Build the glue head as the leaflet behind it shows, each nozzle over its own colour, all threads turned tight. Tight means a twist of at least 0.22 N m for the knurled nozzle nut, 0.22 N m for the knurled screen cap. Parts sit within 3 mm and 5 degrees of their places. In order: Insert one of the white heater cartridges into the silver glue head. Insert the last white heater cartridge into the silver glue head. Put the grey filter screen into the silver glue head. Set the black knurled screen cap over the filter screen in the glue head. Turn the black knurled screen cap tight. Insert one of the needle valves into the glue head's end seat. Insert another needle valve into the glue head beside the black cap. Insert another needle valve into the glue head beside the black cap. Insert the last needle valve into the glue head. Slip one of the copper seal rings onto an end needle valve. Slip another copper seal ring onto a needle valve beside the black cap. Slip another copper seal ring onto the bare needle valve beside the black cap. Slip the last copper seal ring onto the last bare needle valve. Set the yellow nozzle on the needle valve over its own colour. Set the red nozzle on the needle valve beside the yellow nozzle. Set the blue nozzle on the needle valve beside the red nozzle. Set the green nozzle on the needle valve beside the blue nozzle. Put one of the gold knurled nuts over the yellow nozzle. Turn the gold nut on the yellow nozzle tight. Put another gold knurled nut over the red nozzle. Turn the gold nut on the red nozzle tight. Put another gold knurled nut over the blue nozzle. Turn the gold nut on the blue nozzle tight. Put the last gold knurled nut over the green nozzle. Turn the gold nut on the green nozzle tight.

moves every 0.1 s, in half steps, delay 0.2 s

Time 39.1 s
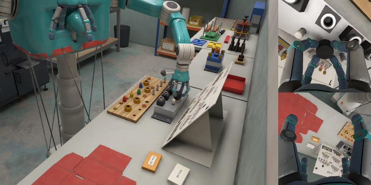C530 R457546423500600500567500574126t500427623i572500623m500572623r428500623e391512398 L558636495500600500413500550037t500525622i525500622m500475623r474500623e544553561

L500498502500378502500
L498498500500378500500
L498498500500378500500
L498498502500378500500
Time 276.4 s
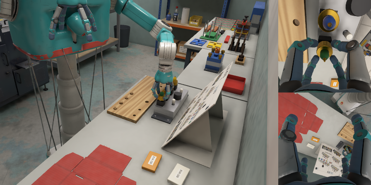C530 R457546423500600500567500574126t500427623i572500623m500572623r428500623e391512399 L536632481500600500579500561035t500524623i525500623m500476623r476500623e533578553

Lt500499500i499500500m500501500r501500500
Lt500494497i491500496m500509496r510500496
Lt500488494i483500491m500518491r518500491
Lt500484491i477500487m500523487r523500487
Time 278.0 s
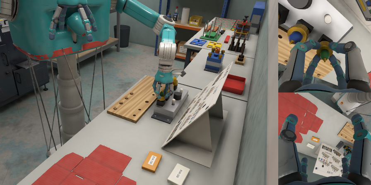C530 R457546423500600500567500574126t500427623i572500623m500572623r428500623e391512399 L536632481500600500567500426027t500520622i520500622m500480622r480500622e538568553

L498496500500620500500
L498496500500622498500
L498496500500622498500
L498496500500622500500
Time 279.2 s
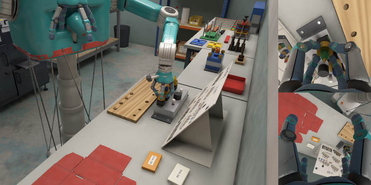C530 R457546423500600500567500574126t500427623i572500623m500572623r428500623e391512399 L536632481500600500407500536027t500520622i520500622m500480622r480500622e541557550

L498496502502614500500t500501500i501500500m500499500r499500500
L498498502500572498500t500502500i502500500m500498500r498500500
L498498500500526500500t500503500i503500500m500497500r497500500
hold
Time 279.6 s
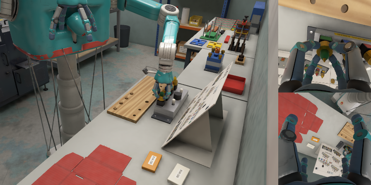C530 R457546423500600500567500574126t500427623i572500623m500572623r428500623e391512399 L536632481500600500458500591030t500521623i522500623m500479623r479500623e541556550

L500498502500500500500
L500498502500492498500m500499500r499500500
L498496502500454500500t500501500i501500500m500498500r498500500
L498496500500412500500t500502500i502500500
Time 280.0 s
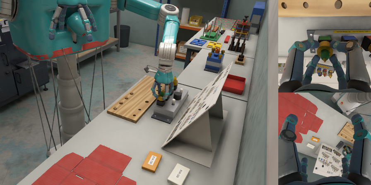C530 R457546423500600500567500574126t500427623i572500623m500572623r428500623e391512399 L536632481500600500469500595035t500524623i524500623m500476623r476500623e541556550

L498498502500390500500
L498498502500386502500e496518506
L500496502498386502500r499500500
L500496500498384500500
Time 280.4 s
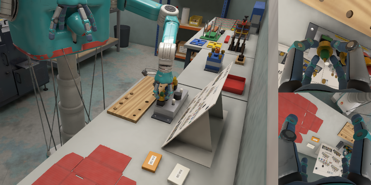C530 R457546423500600500567500574126t500427623i572500623m500572623r428500623e391512399 L536632481500600500425500566038t500526623i526500623m500474623r474500623e541557550

L498498500500384500500
L498498500500386500500
L498498502500386500500
L498496502500386500500
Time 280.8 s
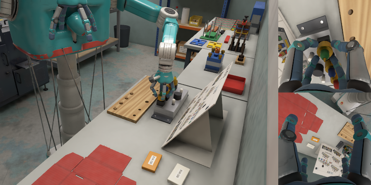C530 R457546423500600500567500574126t500427623i572500623m500572623r428500623e391512399 L536632481500600500403500476039t500526623i526500623m500474623r474500623e540561551

L498496502500384500500
L498498502498384500500
L498498500498386500500
L500496500500386500500
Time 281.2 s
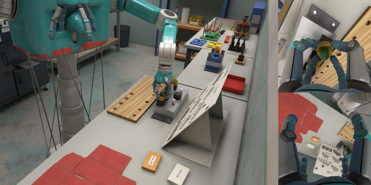C530 R457546423500600500567500574126t500427623i572500623m500572623r428500623e391512399 L536632481500600500454500411039t500526623i526500623m500474623r474500623e539563552

L498498502500386502500
L498498502498386500500e492526506
L500496500498386500500
L498498502500384502500
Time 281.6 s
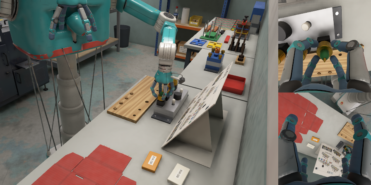C530 R457546423500600500567500574126t500427623i572500623m500572623r428500623e391512399 L536632481500600500525500403039t500526623i526500623m500474623r474500623e538566552

L498498502500384502500
L500498500500386500500
L500496500500386500500
L498496502500386500500
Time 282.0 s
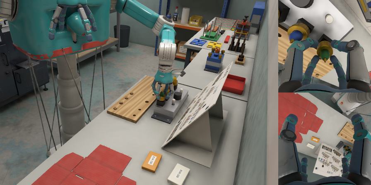C530 R457546423500600500567500574126t500427623i572500623m500572623r428500623e391512399 L536632481500600500594500465039t500526623i526500623m500474623r474500623e536572553

L498496502500386500500
L498498500498386500500t500496500i496500500m500504500r504500500
L500498500498384500500i495500500m500505500
L498498500500392502500t500496500r504500500
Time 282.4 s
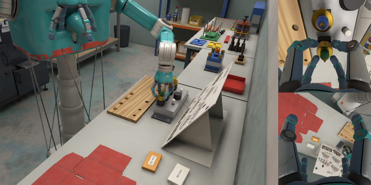C530 R457546423500600500567500574126t500427623i572500623m500572623r428500623e391512399 L536632481500600500589500546039t500526623i526500623m500474623r474500623e534576553

L500496500500432502500t500496500i495500500m500505500r505500500
L500496502500476500500t500501500i499500500m500503500
Lt500501500m500500499r505500500
L498498500500500500500t500493497i489500495m500510495r509500496
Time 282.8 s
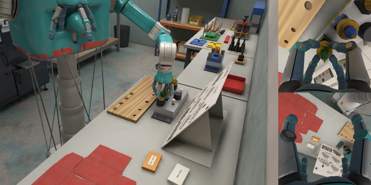C530 R457546423500600500567500574126t500427623i572500623m500572623r428500623e391512399 L536632481500600500547500588032t500522623i523500623m500478623r478500623e532579553

L498498500500508500500t500487495i482500492m500518492r516500492
L498498502500548500500t500486494i480500490m500520491r518500490
L498496502500590498500i480500490m500520491r519500490
L498496502500610498500i481500491m500518491r517500491
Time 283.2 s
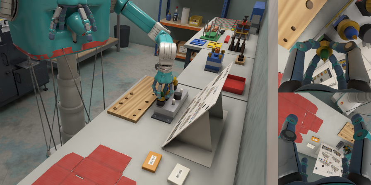C530 R457546423500600500567500574126t500427623i572500623m500572623r428500623e391512399 L536632481500600500551500586028t500521623i521500623m500479623r480500623e533578553

L498496502500614500500i482500492
L498498502500614500500
L500496502500614498500
L500496502500616498500
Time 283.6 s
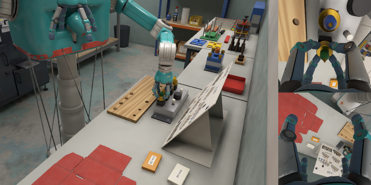C530 R457546423500600500567500574126t500427623i572500623m500572623r428500623e391512399 L536632481500600500594500534028t500521623i521500623m500480623r480500623e535574553

L500496502500616498500
L500496502500614498500r517500492
L500496502500614498500t500487494i481500491m500519491r518500491
L500496502502616500500t500485493i479500489m500522489r521500489e504488496
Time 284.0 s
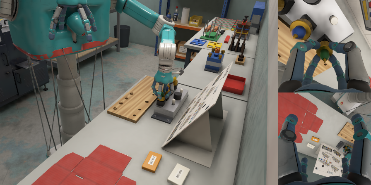C530 R457546423500600500567500574126t500427623i572500623m500572623r428500623e391512399 L536632481500600499582499443028t500521623i521500623m500480623r480500622e538568553

L500496500502616500500t500483491i476500487m500524487r523500487
L500496500500614498500i475500487m499525486r524500487
L500496500498614498500t500485493i479500490m499522489r521500490
L500496500500616500500t500487494i481500491m499519491r518500491
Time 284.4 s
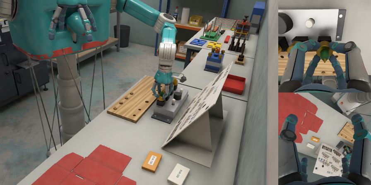C530 R457546423500600500567500574126t500427623i572500623m500572623r428500623e391512399 L536632481500600500511500401027t500520622i521500623m500480622r480500622e539565552

L500496500500616500500m499519491
L500496500500616500500t500485493i479500489m499522489r521500489
L498496500500614498500t500487494i481500491m499519490r519500491
L498496500500614498500t500485493i479500490m499522489r521500490
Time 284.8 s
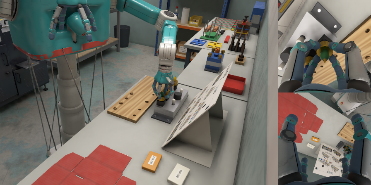C530 R457546423500600500567500574126t500427623i572500623m500572623r428500623e391512399 L536632481500600500433500426028t500521623i521500623m500480623r479500623e540562551

L498496500500612500500t500488494i483500492m499518491r517500492
L498496500500588500500m499518491
L498496500500562500500m499518492
L498496500500548500500m499518491
